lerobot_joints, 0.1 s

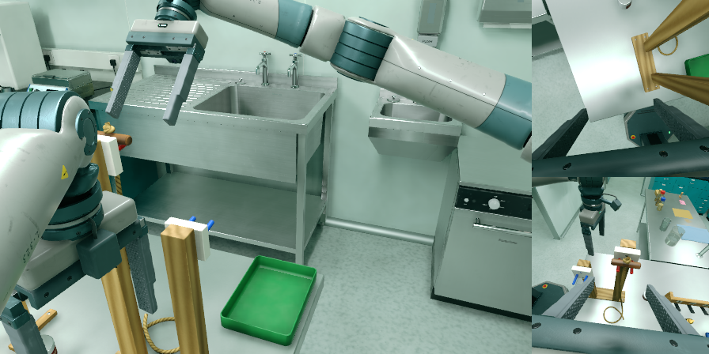R joints 104 14 -78 40 -51 91 -63, 760 -18 1303, -9 70 -71, 99 14 0, 100. L joints 98 44 -82 102 -82 102 -121, 600 247 1129, 0 0 -100, 0 -100 0, 128. Torso joints 752. Camera 272 442 1512, 43 -77 -46, -88 -48 -2
{"right_j1.pos": 104.0, "right_j2.pos": 14.1, "right_j3.pos": -78.3, "right_j4.pos": 39.7, "right_j5.pos": -50.8, "right_j6.pos": 91.4, "right_j7.pos": -63.2, "right_grip.pos": 78, "left_j1.pos": 97.9, "left_j2.pos": 43.7, "left_j3.pos": -82.0, "left_j4.pos": 101.8, "left_j5.pos": -81.7, "left_j6.pos": 101.8, "left_j7.pos": -120.6, "left_grip.pos": 100, "t1.pos": 751.5}

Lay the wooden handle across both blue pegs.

{"right_j1.pos": 103.7, "right_j2.pos": 13.0, "right_j3.pos": -78.4, "right_j4.pos": 39.9, "right_j5.pos": -51.0, "right_j6.pos": 90.3, "right_j7.pos": -62.5, "right_grip.pos": 78, "left_j1.pos": 97.9, "left_j2.pos": 43.7, "left_j3.pos": -82.0, "left_j4.pos": 101.8, "left_j5.pos": -81.7, "left_j6.pos": 101.8, "left_j7.pos": -120.6, "left_grip.pos": 100, "t1.pos": 751.5}
